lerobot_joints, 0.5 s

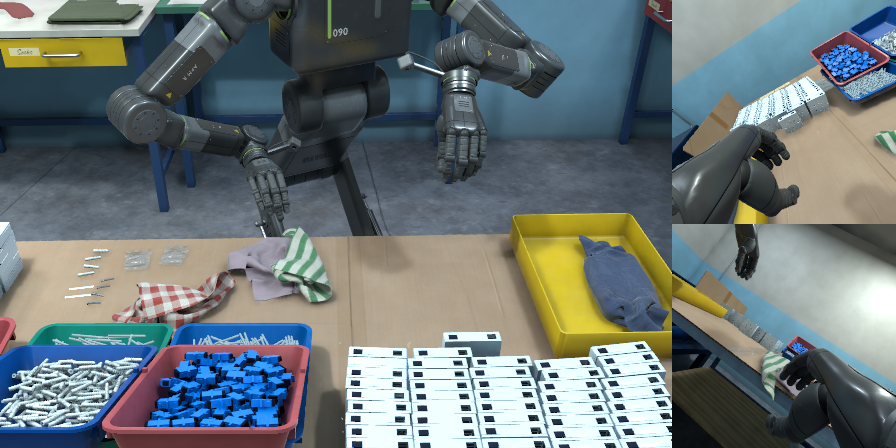R joints 15 57 -111 121 -78 -105 124, 200 -248 17, 70 -6 -72, 70 -14 70, 50, tips 15 14 124, 21 79 125, 4 79 126, -13 79 122, -28 81 110. L joints 60 21 -62 108 32 -76 55, 492 -41 204, 11 -22 -97, -92 34 -18, 36, tips 15 -22 124, 21 -73 125, 4 -72 125, -12 -72 122, -27 -75 109. Torso joints 296. Base. Camera 1425 -715 808, -76 37 -53, 44 90 -1
{"right_j1.pos": 14.6, "right_j2.pos": 57.4, "right_j3.pos": -111.4, "right_j4.pos": 121.4, "right_j5.pos": -78.2, "right_j6.pos": -105.1, "right_j7.pos": 123.6, "right_grip.pos": 52, "right_thumb_x.pos": 15.2, "right_thumb_y.pos": 14.2, "right_thumb_z.pos": 124.4, "right_index_x.pos": 20.9, "right_index_y.pos": 79.4, "right_index_z.pos": 125.2, "right_middle_x.pos": 4.0, "right_middle_y.pos": 79.1, "right_middle_z.pos": 125.7, "right_ring_x.pos": -12.8, "right_ring_y.pos": 79.2, "right_ring_z.pos": 121.7, "right_little_x.pos": -27.6, "right_little_y.pos": 81.4, "right_little_z.pos": 109.6, "left_j1.pos": 59.7, "left_j2.pos": 20.7, "left_j3.pos": -62.0, "left_j4.pos": 108.5, "left_j5.pos": 31.6, "left_j6.pos": -75.8, "left_j7.pos": 54.9, "left_grip.pos": 37, "left_thumb_x.pos": 14.6, "left_thumb_y.pos": -21.6, "left_thumb_z.pos": 124.0, "left_index_x.pos": 21.2, "left_index_y.pos": -72.6, "left_index_z.pos": 124.9, "left_middle_x.pos": 3.6, "left_middle_y.pos": -71.9, "left_middle_z.pos": 125.0, "left_ring_x.pos": -12.5, "left_ring_y.pos": -72.5, "left_ring_z.pos": 121.9, "left_little_x.pos": -27.4, "left_little_y.pos": -74.6, "left_little_z.pos": 109.3, "t1.pos": 296.5, "forward.pos": 0.0, "left.pos": 0.0, "turn_left.pos": 0.0}

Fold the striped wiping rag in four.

{"right_j1.pos": 7.8, "right_j2.pos": 51.0, "right_j3.pos": -96.9, "right_j4.pos": 113.4, "right_j5.pos": -77.6, "right_j6.pos": -104.8, "right_j7.pos": 120.4, "right_grip.pos": 52, "right_thumb_x.pos": 15.5, "right_thumb_y.pos": 14.1, "right_thumb_z.pos": 124.4, "right_index_x.pos": 20.9, "right_index_y.pos": 79.1, "right_index_z.pos": 125.2, "right_middle_x.pos": 4.1, "right_middle_y.pos": 79.2, "right_middle_z.pos": 125.7, "right_ring_x.pos": -12.8, "right_ring_y.pos": 79.4, "right_ring_z.pos": 121.7, "right_little_x.pos": -27.6, "right_little_y.pos": 81.6, "right_little_z.pos": 109.6, "left_j1.pos": 59.6, "left_j2.pos": 20.7, "left_j3.pos": -62.0, "left_j4.pos": 108.4, "left_j5.pos": 31.5, "left_j6.pos": -75.7, "left_j7.pos": 54.9, "left_grip.pos": 37, "left_thumb_x.pos": 14.7, "left_thumb_y.pos": -21.4, "left_thumb_z.pos": 124.0, "left_index_x.pos": 21.2, "left_index_y.pos": -72.7, "left_index_z.pos": 124.9, "left_middle_x.pos": 3.6, "left_middle_y.pos": -72.0, "left_middle_z.pos": 124.9, "left_ring_x.pos": -12.4, "left_ring_y.pos": -72.5, "left_ring_z.pos": 121.9, "left_little_x.pos": -27.5, "left_little_y.pos": -74.4, "left_little_z.pos": 109.2, "t1.pos": 297.4, "forward.pos": 0.0, "left.pos": 0.0, "turn_left.pos": 0.0}
